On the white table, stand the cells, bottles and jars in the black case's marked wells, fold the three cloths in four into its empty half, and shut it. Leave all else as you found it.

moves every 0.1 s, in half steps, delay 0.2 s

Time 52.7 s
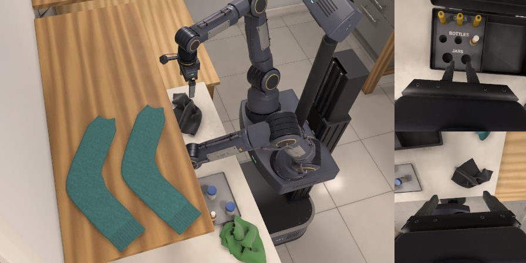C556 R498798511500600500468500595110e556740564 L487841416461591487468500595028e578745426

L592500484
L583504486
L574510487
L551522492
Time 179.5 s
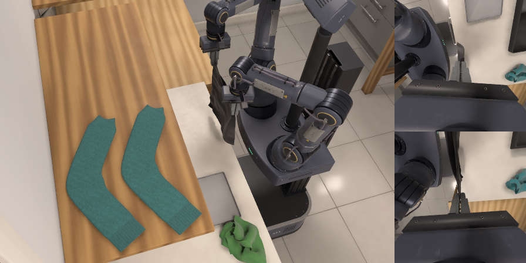C556 R527797539503599490405499468002e581748600 L546803483500600500400500494003e611737439

R513550504 L513554504
R508554503 L508558503
R504550501 L504554499
R489538496 L489542494
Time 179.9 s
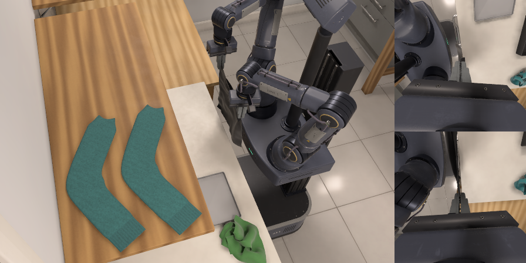C556 R531806541503599490405500468002e584750603 L550813485500600500400500491003e611737439

R472528490 L474532489
R456520485 L461522485
R449518481 L455518483
R451522482 L457520483
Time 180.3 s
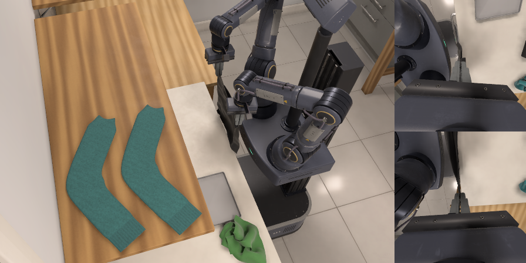C556 R528814540503599490405500468002e580747598 L547822483500600500400500491003e606736442

R455530485 L459526484
R456534485 L462530487
R458538486 L465532486
R459540484 L465532486
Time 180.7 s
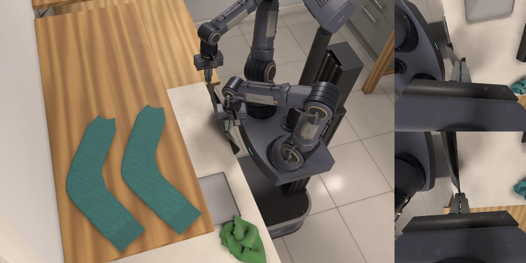C556 R517820536503599490405500468002e572742589 L537827480500600500400500491003e599736447

R459538484 L465532486
R456538485 L464532488
R456538485 L465532486
R460538487 L467532487
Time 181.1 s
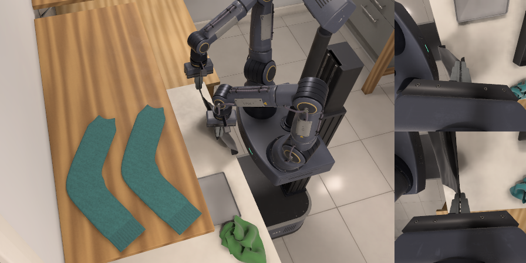C556 R507829533503599490405500468002e562739578 L529834477500600500400500492003e590737452

R459538484 L465532486
R459538484 L465532486
R458536486 L464530488
R458538486 L466532489
